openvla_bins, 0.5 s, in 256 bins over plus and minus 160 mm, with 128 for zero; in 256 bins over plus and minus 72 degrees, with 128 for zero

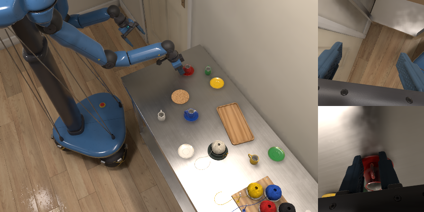R 128 -209 1855, 37 45 81, -29 -77 56, 28. L -134 -412 1943, 55 55 63, -70 72 -2, 94. Base. Camera 1441, -6 -57 -82

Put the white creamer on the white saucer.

114 125 99 129 132 137 123 128 128 128 128 128 128 255 128 128 128
